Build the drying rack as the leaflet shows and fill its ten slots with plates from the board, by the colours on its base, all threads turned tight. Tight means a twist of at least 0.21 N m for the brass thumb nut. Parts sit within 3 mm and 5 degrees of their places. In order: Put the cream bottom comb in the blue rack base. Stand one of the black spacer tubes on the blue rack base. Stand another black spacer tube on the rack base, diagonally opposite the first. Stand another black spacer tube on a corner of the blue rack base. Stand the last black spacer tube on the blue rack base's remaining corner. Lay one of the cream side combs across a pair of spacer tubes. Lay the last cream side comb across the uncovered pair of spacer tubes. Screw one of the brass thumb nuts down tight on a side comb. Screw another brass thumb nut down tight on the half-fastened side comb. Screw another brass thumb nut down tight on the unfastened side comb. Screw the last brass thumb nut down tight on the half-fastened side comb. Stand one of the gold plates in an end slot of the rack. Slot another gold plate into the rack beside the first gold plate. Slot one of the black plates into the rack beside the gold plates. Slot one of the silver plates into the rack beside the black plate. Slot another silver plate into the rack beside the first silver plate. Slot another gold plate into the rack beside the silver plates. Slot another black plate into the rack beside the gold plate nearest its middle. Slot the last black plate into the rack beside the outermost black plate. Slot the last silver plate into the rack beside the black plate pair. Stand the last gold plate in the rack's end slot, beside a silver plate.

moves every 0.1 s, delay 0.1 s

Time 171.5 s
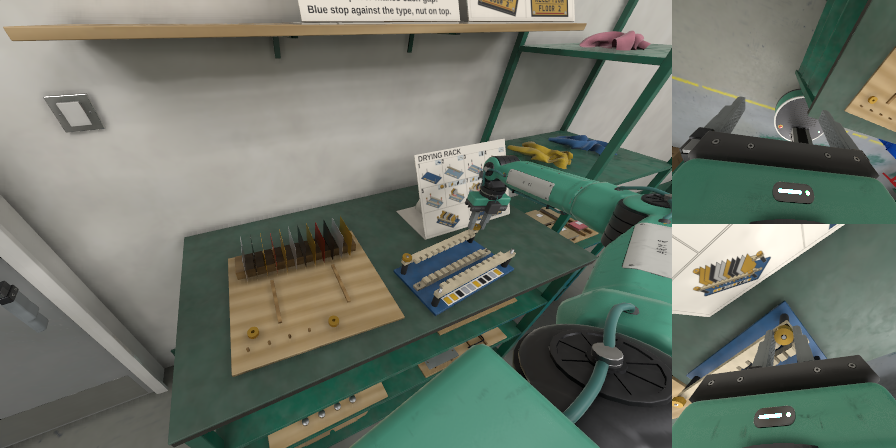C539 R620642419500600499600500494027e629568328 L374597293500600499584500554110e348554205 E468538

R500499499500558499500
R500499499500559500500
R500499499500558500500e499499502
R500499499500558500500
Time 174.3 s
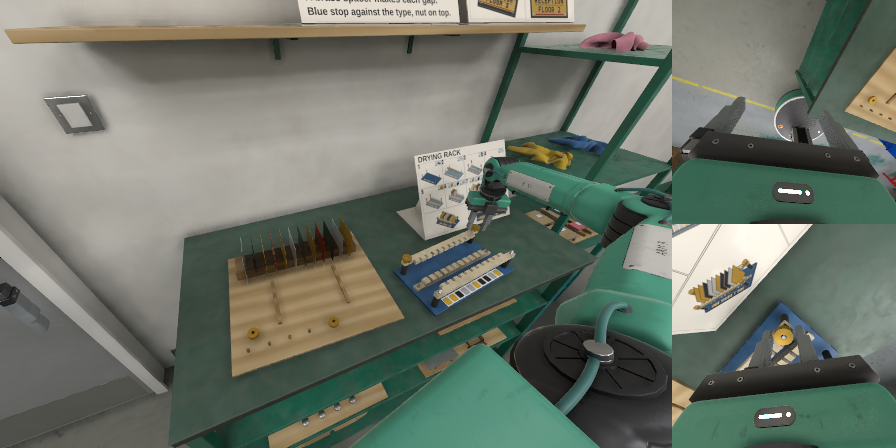C539 R620642419500600499600500495034e629569328 L374598293500600499584500554110e348554205 E468538

R499498499500442500500
R500498499501442500500
R500498499501442500500
R500498498500442500500e499498503
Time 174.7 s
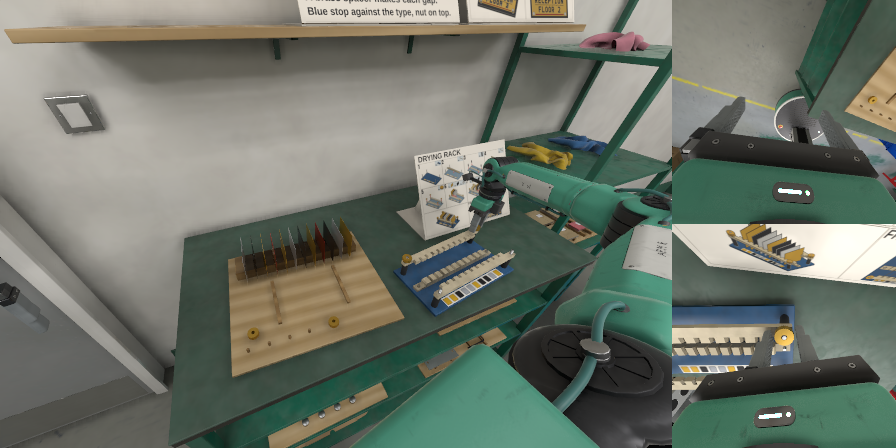C539 R620642419500600500564500577034e629569328 L374598293500600499584500554110e348554205 E468538

R499499499500442500500
R500498499500442501500
R500499498500442501500
R500499499501442500500
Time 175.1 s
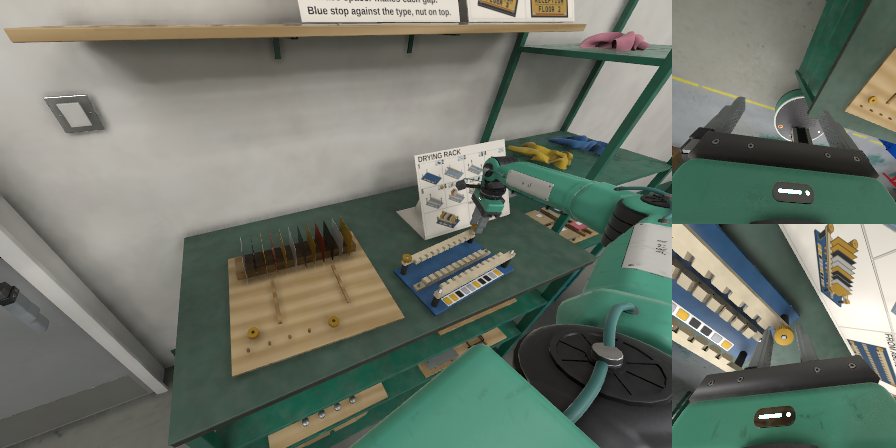C539 R620642419500600499486501599034e629568328 L374597293500600499584500554110e348554205 E468538

R500498499501442500500
R499498499500442500500
R499498499500442500500
R499499498500446500500
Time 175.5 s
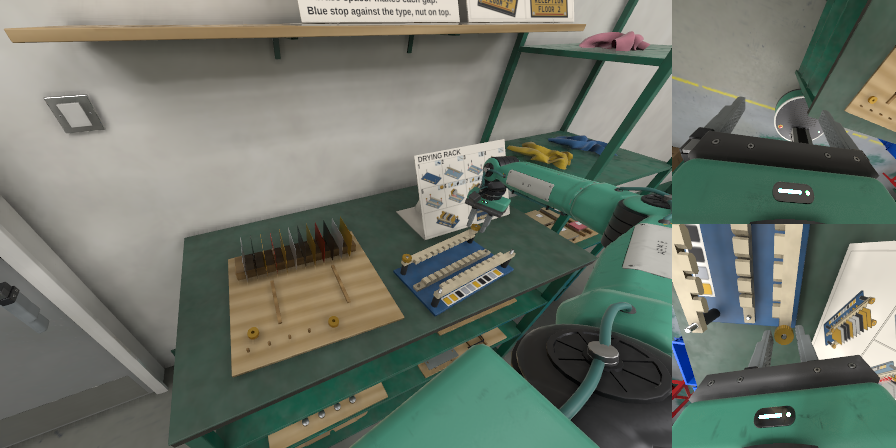C539 R620642419500600499417501556034e629568328 L374597293500600499584500554110e348554205 E468538

R500499498500465500500
hold
R500498499
R500498499500500500481
